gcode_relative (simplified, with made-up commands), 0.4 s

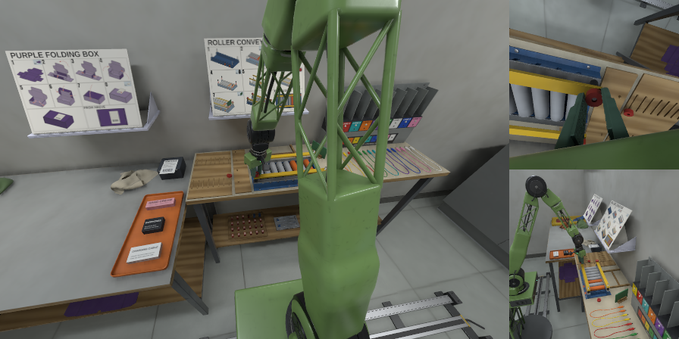R 593 90 81, 9 5 -99, -47 88 0, 25. Base. Camera 23 182 627, 74 -11 -66, -15 -99 0

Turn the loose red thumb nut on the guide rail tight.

G91 G1 X-1.0 Y1.1 Z-0.3 A2.6 B2.3 C-33.8 S15.1
